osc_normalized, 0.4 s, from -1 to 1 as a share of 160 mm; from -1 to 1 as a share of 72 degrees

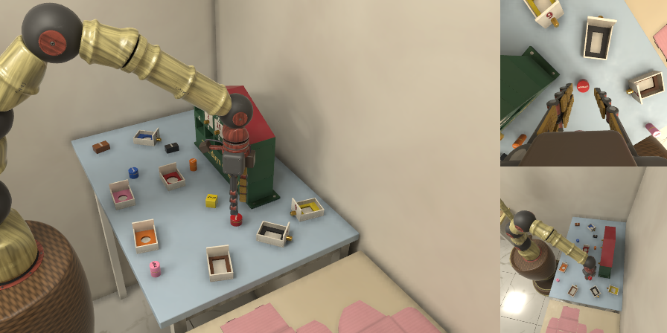R 539 -314 79, 0 0 -100, -85 -53 0, 46. Base. Camera -149 -967 881, 61 54 -59, 67 -74 1

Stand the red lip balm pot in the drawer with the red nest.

[-0.002, 0.003, -0.018, 0.003, -0.002, -0.017, 0.31, 0.000, 0.000, 0.000]
